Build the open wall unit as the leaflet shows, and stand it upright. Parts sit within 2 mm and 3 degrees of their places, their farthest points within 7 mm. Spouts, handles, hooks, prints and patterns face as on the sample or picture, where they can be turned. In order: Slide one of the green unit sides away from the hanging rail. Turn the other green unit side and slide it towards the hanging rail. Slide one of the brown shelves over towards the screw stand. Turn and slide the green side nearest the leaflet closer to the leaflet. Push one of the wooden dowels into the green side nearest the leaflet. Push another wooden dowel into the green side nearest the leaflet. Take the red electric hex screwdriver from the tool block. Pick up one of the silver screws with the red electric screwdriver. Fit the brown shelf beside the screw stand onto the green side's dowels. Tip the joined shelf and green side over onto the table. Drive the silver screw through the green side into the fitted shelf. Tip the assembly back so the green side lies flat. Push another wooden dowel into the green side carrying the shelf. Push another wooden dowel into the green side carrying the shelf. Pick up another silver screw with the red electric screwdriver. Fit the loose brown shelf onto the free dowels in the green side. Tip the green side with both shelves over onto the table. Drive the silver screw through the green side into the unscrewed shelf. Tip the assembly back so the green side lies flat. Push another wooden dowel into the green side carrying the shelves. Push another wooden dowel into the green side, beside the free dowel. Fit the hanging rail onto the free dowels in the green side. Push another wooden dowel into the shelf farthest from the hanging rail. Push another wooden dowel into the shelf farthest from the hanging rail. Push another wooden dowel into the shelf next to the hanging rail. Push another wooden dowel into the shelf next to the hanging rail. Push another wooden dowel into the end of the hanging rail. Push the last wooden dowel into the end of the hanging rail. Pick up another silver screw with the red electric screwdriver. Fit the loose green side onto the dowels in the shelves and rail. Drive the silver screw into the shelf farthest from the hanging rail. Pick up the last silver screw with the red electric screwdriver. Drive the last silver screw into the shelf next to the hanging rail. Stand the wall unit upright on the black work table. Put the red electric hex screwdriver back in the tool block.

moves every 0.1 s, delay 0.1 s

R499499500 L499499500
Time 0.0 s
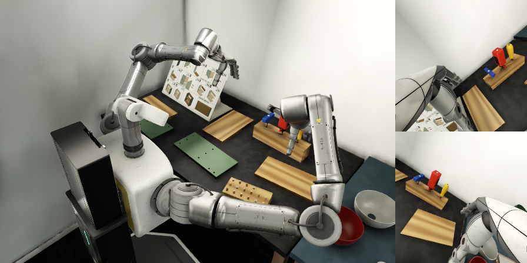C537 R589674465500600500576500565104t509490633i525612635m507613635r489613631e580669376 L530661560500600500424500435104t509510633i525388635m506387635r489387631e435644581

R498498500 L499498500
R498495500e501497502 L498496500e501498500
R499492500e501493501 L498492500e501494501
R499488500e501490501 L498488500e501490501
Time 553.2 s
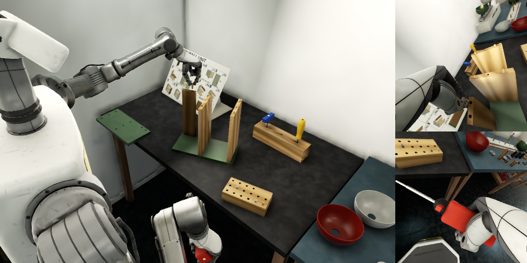C537 R501723388461592506592539494000t517540629i523557631m506549630r489557630e499687299 L492664558500600500402501483000t517460634i517440635m507453574r489455566e397637509

Rt494522492i499488495r500498499 L500502499t499496499
Rt494521492 Lt499496499
Rt494521492i499489496 L500499498501500500500t499496499
Rt494521492 L499498498t499496499
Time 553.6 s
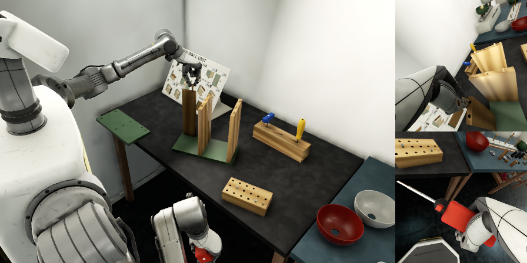C537 R501723388461592506592539494000t517541629i523556631m506549630r489556629e499687299 L492665558501600500402501483000t517460634i517440635m507453574r489455566e397638508

Rt494521493 Lt499496499
Rt493521493 Lt499496498
Rt493521493 Lt499496498
Rt493521492 Lt499496499
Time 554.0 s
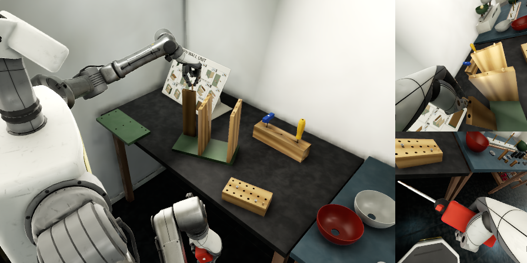C537 R501723388461592506592539494000t517540629i522557631m506549630r489556629e499687299 L492665558501600501401501483000t517460634i517440635m507453574r489455566e396638508

Rt493522492 L500498499t499496499
Rt493521492 Lt499496499
Rt493521492i500488496 Lt499496499
Rt493521492 Lt499496499
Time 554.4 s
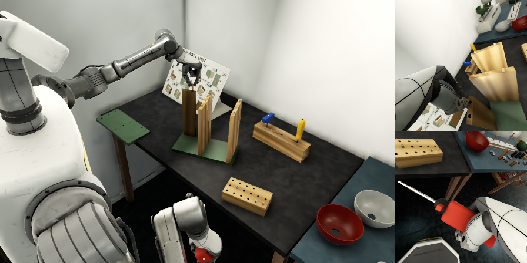C537 R501723388461592506592539494000t517541629i522557631m506549630r489556629e499687299 L492665558501600501401501483000t517460634i517440635m507453574r489455566e396638508

Rt493521492 Lt499496499
Rt493521493i498487495r500500501 Lt499496499
Rt493521492i498486494 L499499496t499496499
Rt493521492r500499500 L498499494t499496499
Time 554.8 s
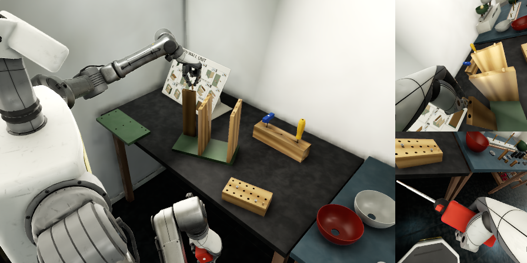C537 R501723388461592506592539494000t517540629i523557632m506549630r489557630e499687299 L492665558501600501401501483000t517460634i517440635m507453574r489455566e396638508

Rt493521492i498487495r500496499 L498500495t499496499
Rt493521493 Lt499496499
Rt493521493 L500501499t499496499
Rt493521492 L500502500t499496499
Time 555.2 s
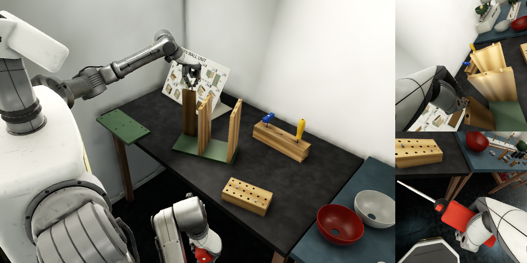C537 R501723388461592506592539494000t517540629i523557632m506549630r489556630e499687299 L492665557501600501402501483000t517460634i517440635m507453574r489455566e395639508

Rt493521492 L500503499t499496499
Rt493521492 L500503498t499496498
Rt493521492 L499502498t499496498
Rt493521493 Lt499496499
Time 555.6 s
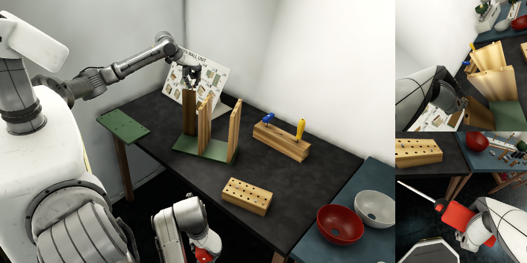C537 R501723388461592506592539494000t517541629i523557632m506549630r489556630e499687299 L492667557501600501402501483000t517461634i517440635m507453574r489455566e396640508

Rt493520493 Lt499496499
Rt493521493 Lt499496499
Rt493521492 Lt499496499
Rt493521492i499488495 Lt499497499i500502499
Rt493521492 Lt500499500i500501500
Rt492521493r500497499 Lt500501500i500499500
Rt492520493
Rt492521492i499489496 Lt500501500i500499500
Rt492521492 Lt500501500i500498500
Rt492521492 Lt500503500i500497500
Rt492520493
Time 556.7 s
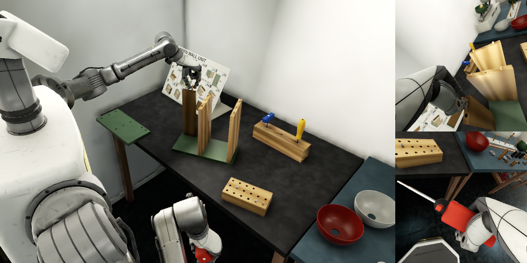C537 R501723388461592506592539494000t517541629i523557631m506549630r489556630e499687299 L492667557501600501401501483001t516462634i518438635m507453574r489455566e396640508

Rt492520493 Lt500501500i499497500m500500502r500501502
Rt492520493 Lr500501504
Rt492521493 L500497498t500501500i499498500m500500502r500501504
Rt492521493 L500490498t500501500m500500502
Rt492521492 L498485498m500500502r500500502
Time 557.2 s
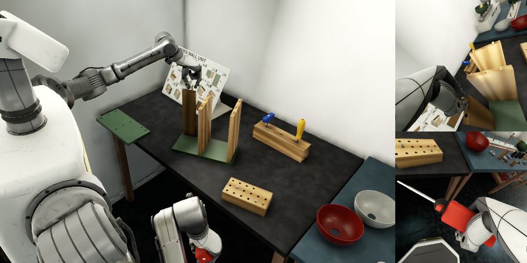C537 R501723388461592506592539494000t517540629i523557631m506549630r489556630e499687299 L492667557501600501402501483004t516464634i517435635m507453576r489456569e396640508

Rt492521492 L493487497m500500502
Rt492521492 L489491496499500501500m500500502
Rt492521493 L490496497m500500502
Rt492520493 L494499498
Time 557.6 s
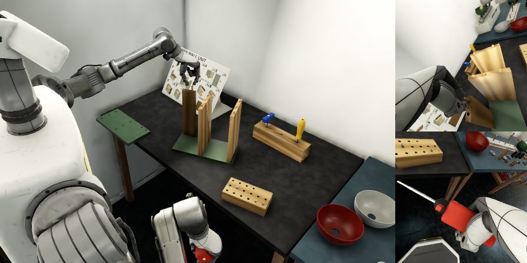C537 R501723388461592506592539494000t517540629i523557631m506549630r489556630e499687299 L489662556501600501401501483005t516465634i517434635m507453579r489456571e394638508

Rt492521493
Rt492521492
Rt492521492
Rt492521492
Rt492521493 L499499498
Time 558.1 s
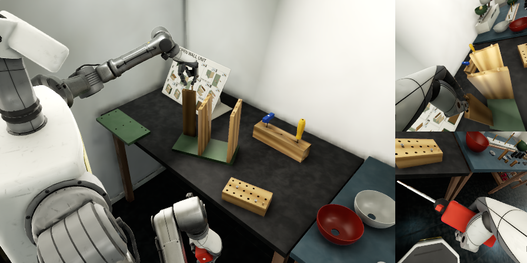C537 R501723388461592506592539494000t517541629i523557631m506549630r489556630e499687299 L488663556500600500401500483005t516465634i517434635m507453580r489456571e393638508

Rt492520493 L499500498
Rt492521493 L499502498
Rt492521492 L499506498
Rt492521492 L499510498
Rt492521492 L499512498
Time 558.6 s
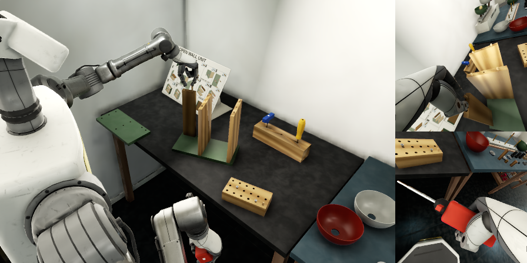C537 R501723388461592506592539494000t517540629i523557631m506549630r489556630e499687299 L488664556500600500401500483005t516465634i517434635m507453580r489456571e392638508

Rt492521493 L499513498i500499501
Rt492520493r500497498 L499515498500500501500
Rt492520493 L499516498
Rt492521492r500498499
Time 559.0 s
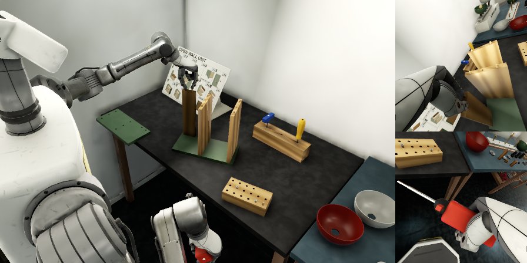C537 R501723387462592506592539494000t517540629i523557631m506549630r489555629e499687299 L488668556501600500402501483005t516465634i517435635m507453580r489456571e392640507

Rt492521492r500499500
Rt492521492 L498512499i500497501
Rt492520493 Li499496501
Rt492520493 L498510499i500498501
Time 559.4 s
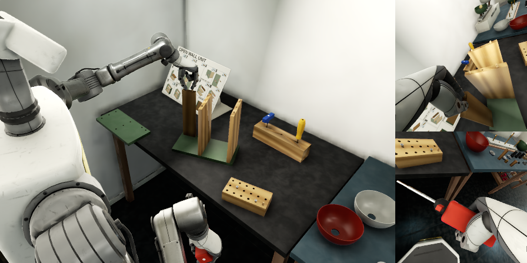C537 R501723387461592506592539494000t517541629i523557631m506549630r489555629e500687299 L488668556502600501402502483004t516465634i517436635m507453580r489456571e392641507

Rt492520493 L498502498i499497501
Rt492521492 L500493496
Rt492521492 L506485486i500497501
Rt492521492 L512480474500499500500i500499500
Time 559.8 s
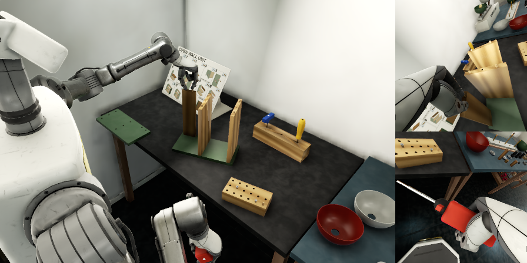C537 R501723388461592506592539494000t517540629i523557631m506549630r489555629e500687299 L488667556500600500402500483006t516465634i517434636m507453580r489456571e392640507

Rt492520493 L518487461i500501500
Rt492520493 L523496454500499500500
Rt492520493 L526501453
Rt492521492 L526503454500499500500
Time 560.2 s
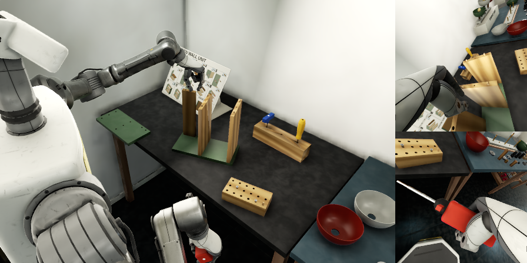C537 R501723387462592506592539494000t517540629i523557631m506549630r489555629e499687299 L496662541500600501402500481006t516465634i517434636m507453580r489456571e395642507

Rt492521492 L526504454500498500500
Rt492520492 L526506454
Rt492520493 L527508455499499500500
Rt491520493 L528510456
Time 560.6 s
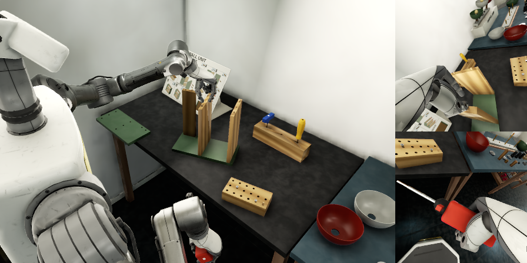C537 R501723388461592506592539494000t517541629i523557631m506549630r489555629e500687299 L508665522500600501402500479005t516465634i517434636m507453580r489456571e403648504

Rt491520493 L528512457500499500500
Rt491520493 L528514458
Rt491521492 L529515458500499500500
Rt491521492 L528517459
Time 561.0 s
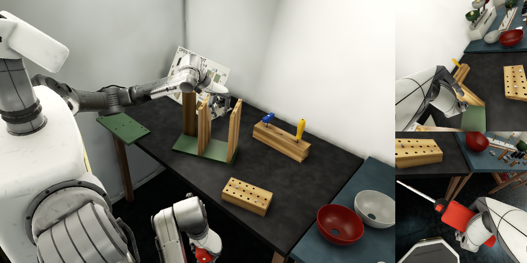C537 R501723388462592506592539494000t517540629i523557631m506549630r489555629e499687299 L521670503500600500403500477005t516465634i517434636m507453580r489456571e415654498

Rt491520493 L528518460500499499500
Rt491520493 L527520460
Rt491520493 L526521461500499500500
Rt491521492 L525523461
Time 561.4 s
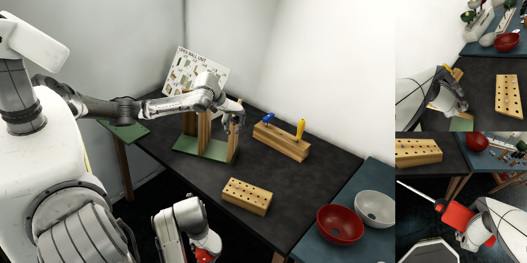C537 R501723387462592506592539494000t517540629i523557631m506549630r489555629e499687299 L536680484500600500403500476005t516465634i517434636m507453580r489456571e431662487

Rt491521492 L524526462501499499500
Rt491520493 L523528463
Rt491520493 L521530464500499499500
Rt491520493 L520531465500498499500
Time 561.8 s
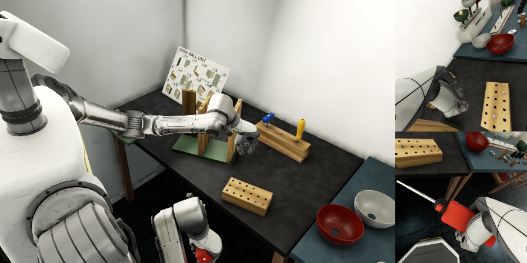C537 R501723387461592506592539494000t517541629i523557631m506549630r489555629e499687299 L546691470499600500403499475005t516465634i517434636m507453580r489456571e438666478

Rt491521492i499489496 L519533465
Rt491521492 L518533466500499500500
Rt491520493 L516531469
Rt491520493 L514528472500499499500
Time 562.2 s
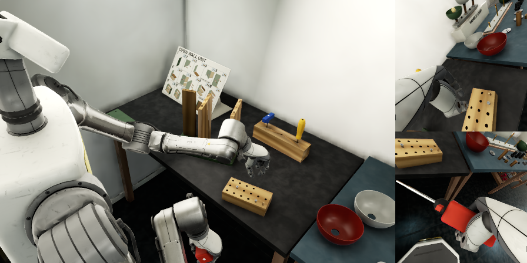C537 R501723387461592506592539494000t517541629i524557631m506549630r489555629e499687299 L555705455499600500404499473005t516465634i517434636m507453580r489456571e446671465

Rt491520493 L510522479e510499488
Rt492521493 L507516485e509494499
Rt492521493 L504510491e507495499
Rt492521492 L503507493
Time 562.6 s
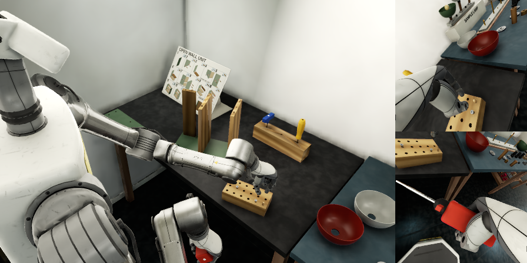C537 R501723387461592506592539494000t517540629i525557631m506549630r489556629e499687299 L561716444499600500404500472005t516465634i517434636m507453580r489456571e451671459

Rt492521492 L502504495
Rt492521492 L501503497
Rt492520493
Rt492520493
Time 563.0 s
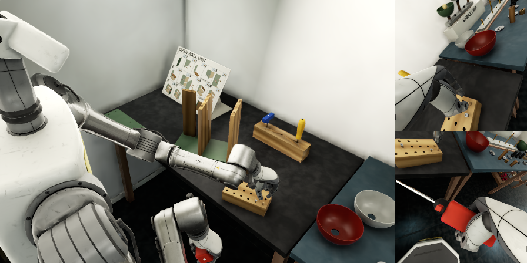C537 R501723387461592506592539494000t517540629i525557631m506549630r489556629e499687299 L562718442500600500404500472005t516465634i517434636m507453580r489456571e452671457

Rt492520493 L498499500
Rt492521493
Rt492521493
Rt492521492
Rt492521492 L499499501
Rt492521492
Rt492520493 L498499501
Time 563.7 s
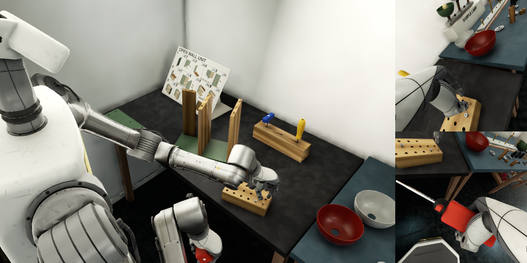C537 R501723387461592506592539494000t517540629i525557631m506549630r489556629e499687299 L562719442500600500404500472005t516465634i517434636m507453580r489456571e452671457

Rt492520493
Rt492520493
Rt492521493
Rt492521493 L499504500
Rt492521493 L499512500
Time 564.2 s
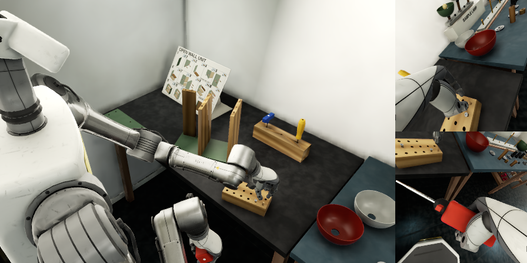C537 R501723387461592506592539494000t517540629i525557631m506549630r489556629e499687299 L562719443500600500404500472005t516465634i517434636m507453580r489456571e451671457

Rt492521492 L498515500
Rt492521492 L498512500
Rt492521492 L498509501
Rt492521493 L499507500
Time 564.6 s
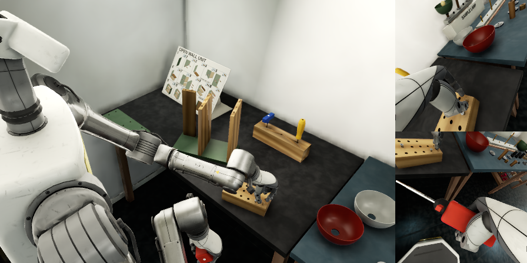C537 R501723387461592506592539494000t517540629i525557631m506549630r489556629e499687299 L562724443500600500404500472005t516465634i517434636m507453580r489456571e451673456

Rt492520493 L499505500
Rt492521493 L499503500
Rt492521492
Rt492521492
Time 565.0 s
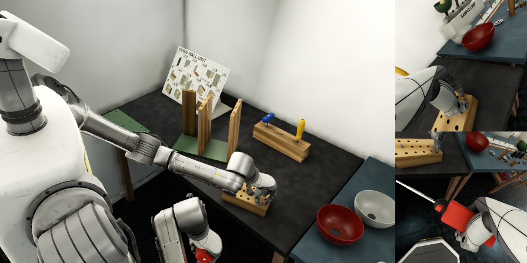C537 R501723387461592506592539494000t517540629i525557631m506549630r489556629e499687299 L562727443500600500404500472005t516465634i517434636m507453580r489456571e451673455

Rt492521492
Rt492521493
Rt492520493i497488496 Lt500501500i500502499
Rt492521493 L499500500500499500500t501497501i501505500
Rt492521492 L499499500t501496500
Rt492521493 Lt501495500
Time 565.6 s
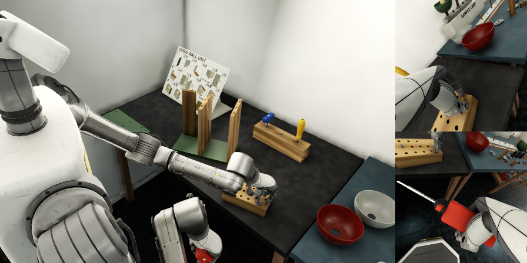C537 R501723387461592506592539494000t517540629i523558632m506549630r489555629e499687299 L562727443500600500404500471004t516465634i517436636m507453580r489456571e451673455

Rt492521493 L498500500t500496499i500505499r500500499
Rt492521493 Lt500496499i500506498m500500497r500500497
Rt492521492 L499501501t500496499i501506498
Rt492521492r500499500 Lt500496499m500500496r500500497
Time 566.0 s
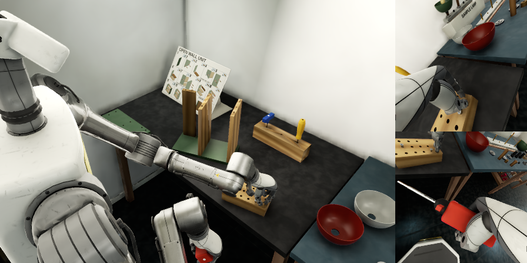C537 R501723387461592506592539494000t517540629i523558632m506549630r489555629e499687299 L562727443500600500404500471000t517461634i517439636m507453579r489456570e451673455

Rt492521492 Lt500496499m500500497r500500497
Rt492520493 L498499500t500496499i500503499m500500497
Rt492520493r500498499 L498497500t500496499
Rt492520493i499487494 L499495500
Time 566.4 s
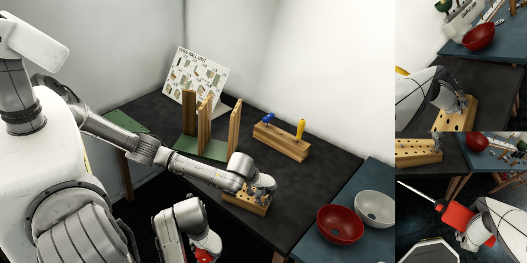C537 R501723387461592506592539494000t517540629i523558632m506549630r489556630e499687299 L562727443500600500404500471000t517461634i517440635m507453574r489456566e451673455

Rt492520493 L499492500
Rt492520493 L499493500
Rt492520493i499489496
Rt491521493
